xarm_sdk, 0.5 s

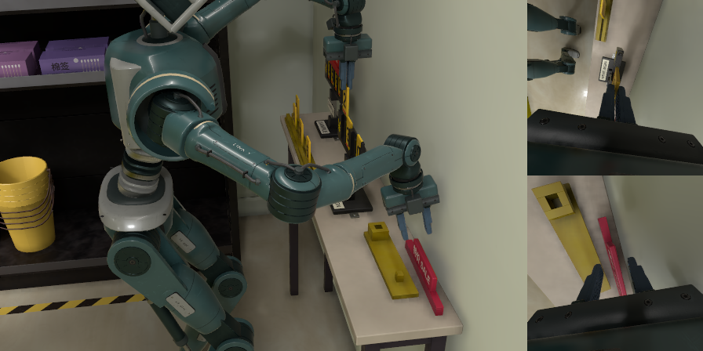R 554 -287 879, 24 -1 -97, 97 -5 24, 41. L 473 67 1090, 1 0 -100, 100 0 1, 5. Base. Camera 112 -1372 1674, 9 86 -50, 99 -12 -3
right.set_servo_cartesian([554.1, -286.6, 878.6, 166.3, -0.3, 87.3])
right.set_gripper_position(319)
left.set_servo_cartesian([473.3, 67.3, 1090.5, 179.5, -0.3, 89.9])
left.set_gripper_position(35)
base.move(0.0, 0.0, 0.0)

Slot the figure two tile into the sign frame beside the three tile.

right.set_servo_cartesian([553.8, -286.8, 878.5, 166.3, -0.3, 87.3])
left.set_servo_cartesian([473.5, 68.4, 1039.8, 179.5, -0.3, 90.0])
left.set_gripper_position(0)
base.move(0.0, 0.1, 0.0)
